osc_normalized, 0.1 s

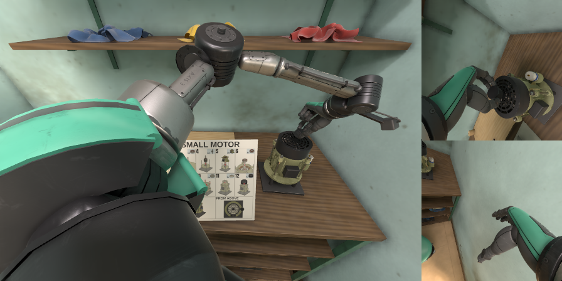R 259 -376 481, 0 0 -100, 99 14 0, 96, tips 15 -12 123, 21 106 124, 4 106 125, -13 107 122, -28 104 102. L 561 260 267, -19 33 -93, -86 -51 -1, 30, tips 15 -24 124, 24 -68 125, 6 -69 125, -10 -42 56, -22 -42 51. Base. Head 57 39. Camera 50 72 585, 42 65 -63, 84 -55 -1

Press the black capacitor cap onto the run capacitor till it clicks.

[0.000, 0.000, 0.000, 0.000, 0.000, 0.000, -1.00, 0.000, 0.000, 0.000, 0.000, 0.000, 0.000, 0.000, 0.000, 0.000, 0.000, 0.000, 0.000, 0.000, 0.000, 0.000, 0.000, 0.000, 0.000, 0.000, 0.000, 0.000, 0.69, 0.000, 0.000, 0.000, 0.000, 0.000, 0.000, 0.000, 0.000, 0.000, 0.000, 0.000, 0.000, 0.000, 0.000, 0.000, 0.000, 0.000, 0.000, 0.000, 0.000]
